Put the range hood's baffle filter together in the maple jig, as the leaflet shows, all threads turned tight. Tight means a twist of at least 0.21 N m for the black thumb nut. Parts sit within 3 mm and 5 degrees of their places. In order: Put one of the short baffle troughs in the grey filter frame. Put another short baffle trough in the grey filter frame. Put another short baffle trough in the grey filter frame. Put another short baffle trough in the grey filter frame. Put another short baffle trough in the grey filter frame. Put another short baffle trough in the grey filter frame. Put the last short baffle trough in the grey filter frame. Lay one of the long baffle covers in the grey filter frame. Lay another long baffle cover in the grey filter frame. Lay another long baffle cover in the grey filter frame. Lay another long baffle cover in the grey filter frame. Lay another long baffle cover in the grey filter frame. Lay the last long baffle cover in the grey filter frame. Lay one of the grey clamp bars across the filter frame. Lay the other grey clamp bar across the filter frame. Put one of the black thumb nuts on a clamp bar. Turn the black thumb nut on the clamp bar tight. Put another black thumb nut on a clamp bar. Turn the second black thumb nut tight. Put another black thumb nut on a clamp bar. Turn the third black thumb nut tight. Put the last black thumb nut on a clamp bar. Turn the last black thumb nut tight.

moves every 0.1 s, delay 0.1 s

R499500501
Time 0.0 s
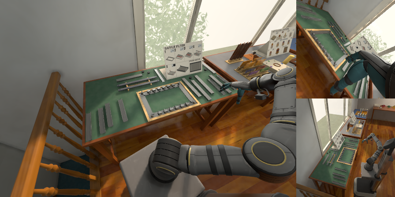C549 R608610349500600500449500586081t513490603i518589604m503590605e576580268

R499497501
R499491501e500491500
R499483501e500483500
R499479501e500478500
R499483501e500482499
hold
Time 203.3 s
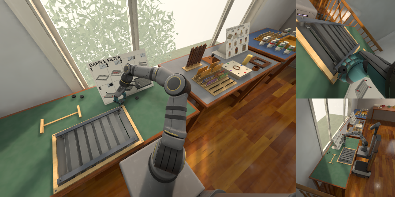C549 R456642365500600500426500433022t513522604i520556605m506558605e529578333

R490506492
Ri499497500
Rt500503500m500499500
Rt500502500i500498499
Rm499500500
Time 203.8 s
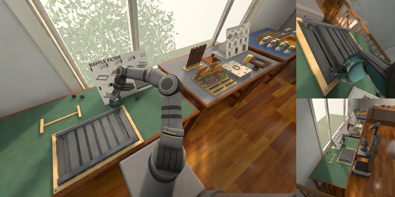C549 R451644360500600500436500423023t513521604i520556606m506557605e525580335

Rt500502500
Ri500499500
Rt501501500
Rm501500500
hold
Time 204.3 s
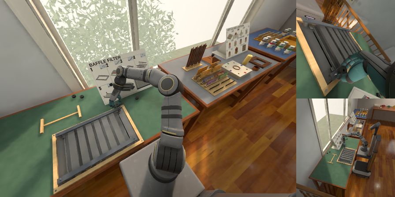C549 R451644360500600500436500423023t513521605i520557606m505558605e525580335

hold
R501504501
R501508502
R501511502
R501511501
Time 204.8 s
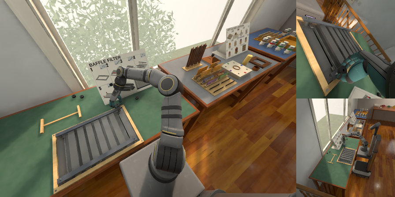C549 R451645361500600500436500423024t513521605i520557606m506558605e525581335

R501509500
R500507500
R500506500
R500506500
R500505500
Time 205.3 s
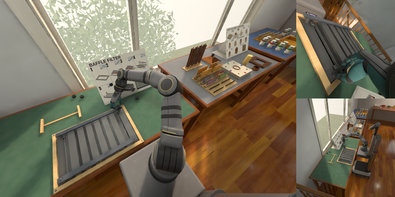C549 R451649361500600500436500423024t513521605i520557606m506558605e525582336

R500504500
hold
hold
R501501500
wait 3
R500500501500505501500
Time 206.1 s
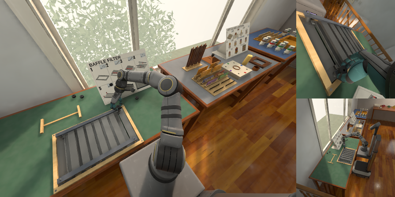C549 R451650361500600500436500423024t513521605i520556606m506558605e525583336

R500500501500512501500
R500499500500524500500
R500499500500534500500t500501500
R500499500500543500500
R501500500500548500500
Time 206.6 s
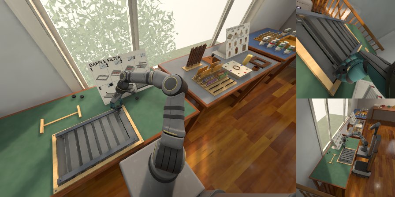C549 R451650361500600500418500442024t513520605i520556606m506558605e528579334

R501500500500546500500
R501500500500539501500
R501500501500529501500t500500499i500499500
R501500501500519501500t500499500i500501500
R500500501500510500500t500498500i500501500m500501500
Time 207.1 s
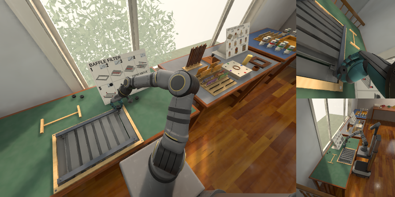C549 R451650361500600500400500493024t513521605i521557606m506558605e532568324

R500500500500505500500t500497500i500502500m500502500
Rt500497500i500503500m500503500
Rt500494500i500507500m500506500
Rt500496500m500504500
Rt500498500i500503500
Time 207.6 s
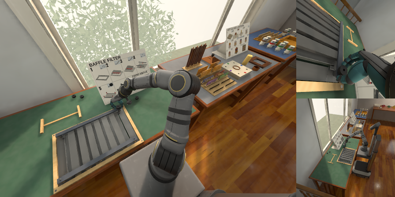C549 R451650361500600500400500499034t512516605i521562606m506563605e532566322

R499499500
R494499495500498500500
R487498490500497500500
R483498487500495500500
R482499489500495500500
